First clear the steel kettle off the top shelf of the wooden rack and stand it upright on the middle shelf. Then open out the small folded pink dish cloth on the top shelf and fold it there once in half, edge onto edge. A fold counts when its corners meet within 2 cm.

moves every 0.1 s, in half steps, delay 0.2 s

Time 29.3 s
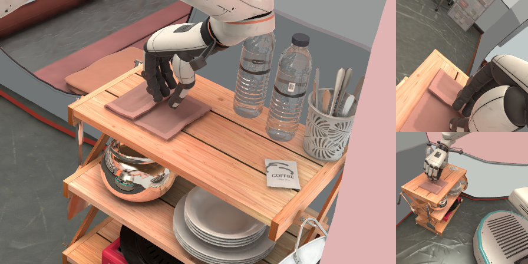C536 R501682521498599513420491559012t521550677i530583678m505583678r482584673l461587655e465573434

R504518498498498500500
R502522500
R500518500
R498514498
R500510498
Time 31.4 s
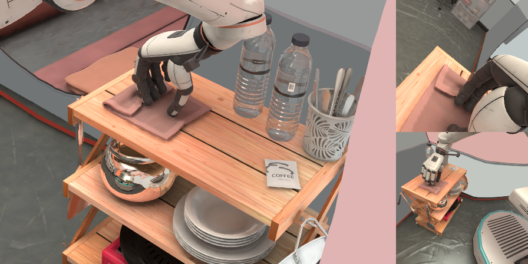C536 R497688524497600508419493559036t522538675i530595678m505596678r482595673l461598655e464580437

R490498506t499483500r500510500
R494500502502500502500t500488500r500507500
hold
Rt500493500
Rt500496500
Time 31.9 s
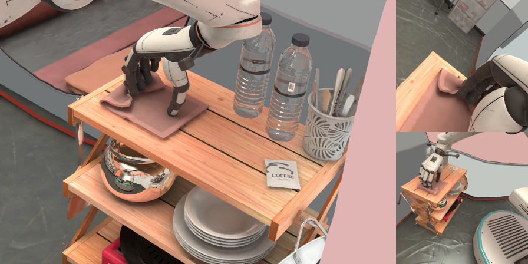C536 R494687526494599511420489558076t521517676i530614678m505614678r482615673l461619655e464579438

R496502500500500500500t501491500i500506500m500507500r500506500l500505501
R488502507498500498500t501485499i500511500m501514500r500512500l500510500
R479500511496500496500t501477498i500516500m501522499r500516500l500513498
R477502513t501478498i500514500m500516500r500513500l500510497
R484502509500500498500t501484499i500511500m500506500
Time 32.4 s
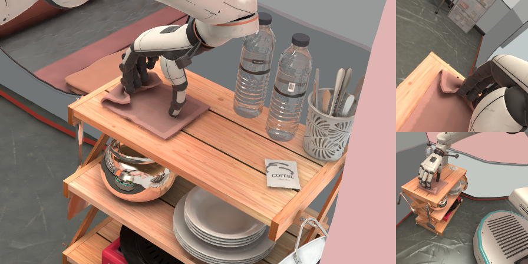C536 R492687528496600509419492559102t521503676i530625678m506628678r482626673l460629654e462578439

R492498504500500498500l500503499
Rt500501501i500501500m500499500r500499500l501500500
Rt500520502i500491500m500497500r500495500l501497501
Rt500537502i500483501m500493500l500497501
Rt501540501i499482501m500492500r500497500
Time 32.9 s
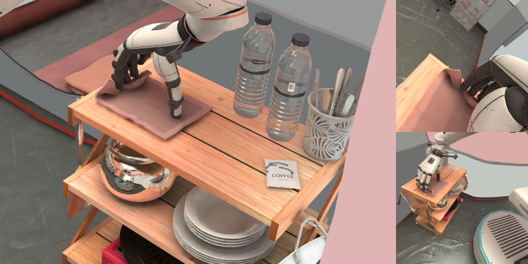C536 R490687529498600508419493559119t522493676i530633678m506634678r482632673l461633653e461577440

R490502504500500500500t500514501i500498501m500502500r500507499l499506498
R484504509498500498500t500474498i500523497m500519498r500520497l499517492
R479504513498500496500t499453494i501538493m500525497r500523496l500522488
R479506511498500496500t500457492i500534491m500524495r500521495
R481506511498500498500t501468490i500524492r500512497l500509494
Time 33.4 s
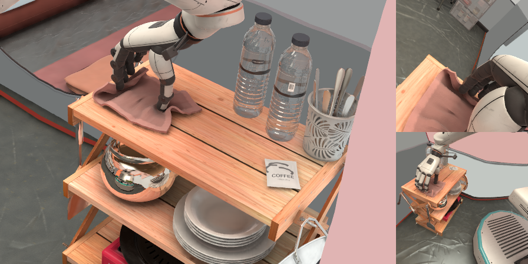C536 R488688531500600507419495559121t521500677i530641677m506645676r482646671l460647646e459577441

R483502511t501479491
R490498508t500494497i500501500
R496496502t499504502i500495502
Rt500508503i500494502
Rt501505502
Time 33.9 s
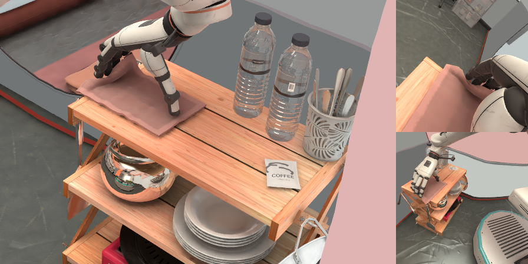C536 R485689533500600506419497559136t522470668i530661670m506658673r482658668l460654641e457577442

R498498498500500498500t500503501
hold
R490494506
R479492513
R471492519
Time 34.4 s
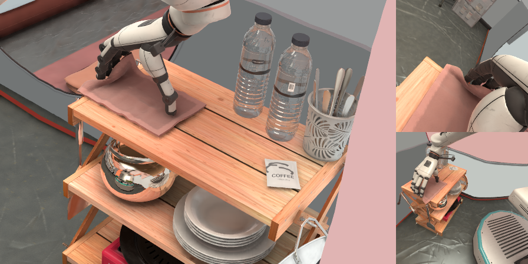C536 R484689534501600506419497559136t522476670i530658671m506658673r482658668l460654641e457576443

R471494519502500502500
R479496515504500506500
R486498509508500508500
R492500504508500508500
R496500500506500506500
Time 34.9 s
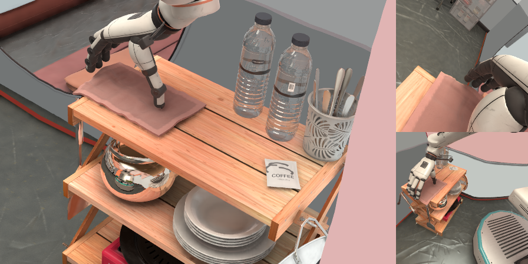C536 R478688538498600509419493559136t522476670i530658671m506658673r482658668l460654641e455577444

hold
hold
R500500498500500502500
hold
hold
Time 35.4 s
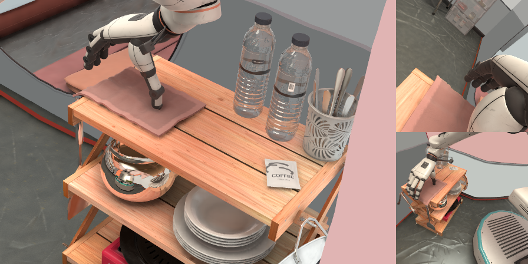C536 R477688539495599510420490559136t521475670i530658671m506658673r482658668l460654641e456578444

R498500498
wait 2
R502500496
R508498490500500500500
R508494492496500496500t500501501
R500488498492500490500
R490484506491500486500
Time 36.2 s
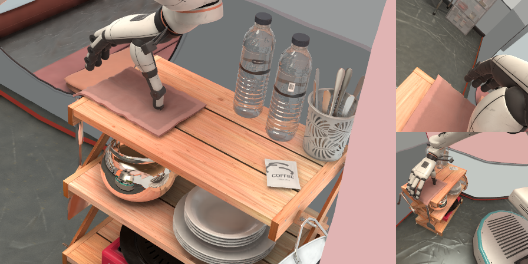C536 R479688537496600509420492559136t521476670i530658671m506658673r482658668l460654641e456577444

R484486509491500486500
R484494509493502488500t500500499
R488496507494502492500
R494496502496500496500
R498496500t500499500
